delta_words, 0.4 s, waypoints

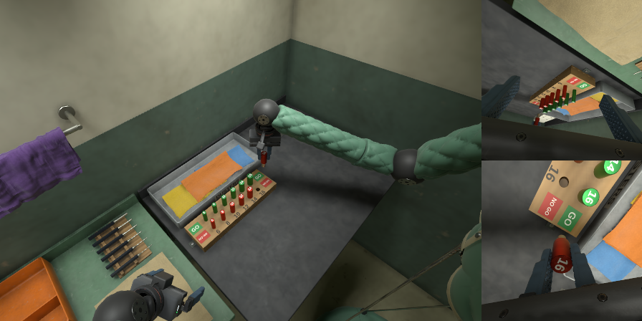R 62 718 688, -1 100 0, -100 -1 1, 24. L -181 668 209, 22 82 53, -93 0 37, 110. Base. Camera 854, -3 73 68, 100 4 0

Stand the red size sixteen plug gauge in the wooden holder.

R left 13 down 23 near 68 tipaway 0 close 6 L right 0 tipaway 0 B500500500
